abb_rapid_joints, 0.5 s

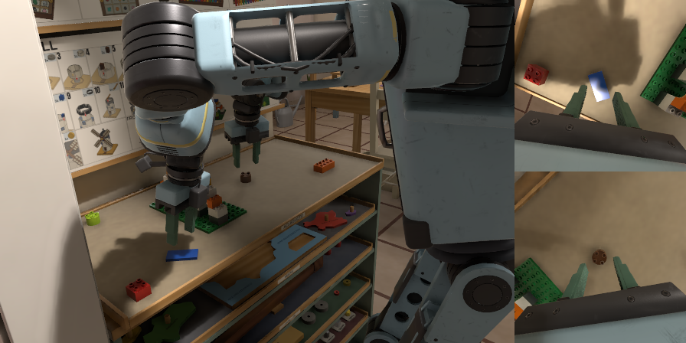R joints 82 46 -92 105 -118 82 -69, 448 -253 876, 12 -14 -98, -75 -67 0, 47. L joints 105 25 -124 99 75 -55 67, 471 133 869, 18 0 -98, -22 -98 -4, 47. Torso joints 500. Base. Camera 106 815 1305, 26 -89 -38, -96 -26 -5
T_ROB_R: MoveAbsJ [81.7,46.4,-92.2,105.4,-117.9,81.6,-68.9], vmax, fine, tool0;
T_ROB_R: g_MoveTo 46.6;
T_ROB_L: MoveAbsJ [104.7,25.4,-124.0,98.8,75.3,-54.6,67.4], vmax, fine, tool0;
T_ROB_L: g_MoveTo 47.0;
Set_torso [500.3];
Set_base [0.0,0.0,0.0];

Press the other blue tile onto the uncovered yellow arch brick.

T_ROB_R: MoveAbsJ [81.5,46.2,-92.3,105.2,-117.9,81.5,-69.0], vmax, fine, tool0;
T_ROB_L: MoveAbsJ [103.8,24.7,-122.9,100.7,70.1,-59.0,93.4], vmax, fine, tool0;
